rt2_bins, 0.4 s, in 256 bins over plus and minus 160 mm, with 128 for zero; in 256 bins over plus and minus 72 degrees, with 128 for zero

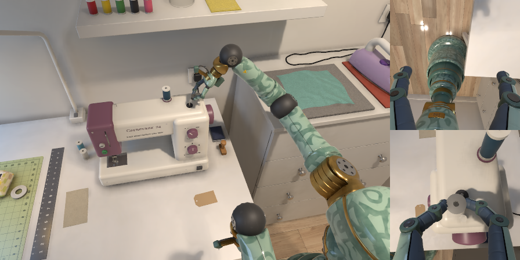R 374 -509 338, 62 0 -79, -1 -100 -1, 13, tips 0 -11 96, 0 13 97. L 354 -53 222, 0 0 -100, 0 -100 0, 83, tips 0 50 96, 0 -49 97. Camera 508 168 922, -13 -67 -73, -98 19 0

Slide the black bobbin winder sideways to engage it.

0 122 123 124 127 128 127 255 128 128 128 128 128 128 128 128 128 128 128 128 0 128 128 128 128 128 128
